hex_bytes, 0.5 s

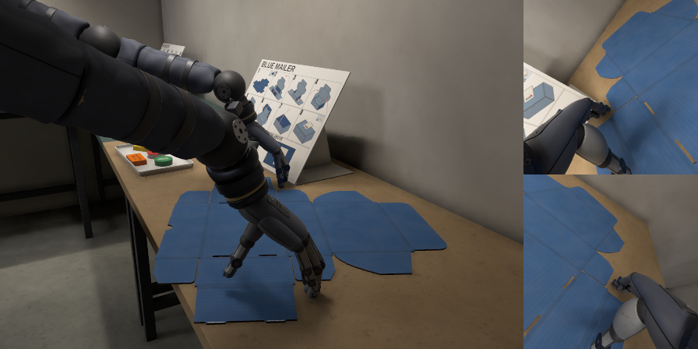R 14 345 512, -18 98 -1, 98 18 5, 96, tips 15 -12 123, 21 106 124, 4 106 125, -13 107 122, -28 104 102. L -8 343 909, -21 98 -1, -98 -21 -5, 96, tips 15 12 123, 21 -106 124, 4 -107 125, -13 -107 122, -28 -104 102. Base. Camera 1170, 0 34 94, 100 -1 0

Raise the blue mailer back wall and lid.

7FA73B7FE80E7F77C90008008008008008008008077EF80280080080080080080080AA4C87B80C82871700080080080080080080080080F7FD800800800800800800800800800
